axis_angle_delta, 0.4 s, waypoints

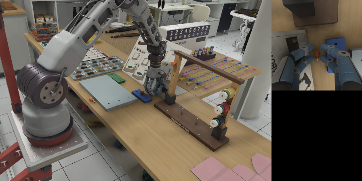R 854 79 34, -1 -9 -100, -100 5 0, 18, tips 18 -17 147, 18 17 147, -18 17 147, -18 -17 147. Base. Camera 120 -678 648, 54 67 -51, 81 -59 8

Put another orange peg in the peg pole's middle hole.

position: 0.0 -0.1 -1.7; rotation: -0.32 -0.95 0.04 0.1; gripper: 1.8; index: 0.0 0.0 0.0; middle: 0.0 0.0 0.0; ring: 0.0 0.0 0.0
base: 0.0 0.0 0.0
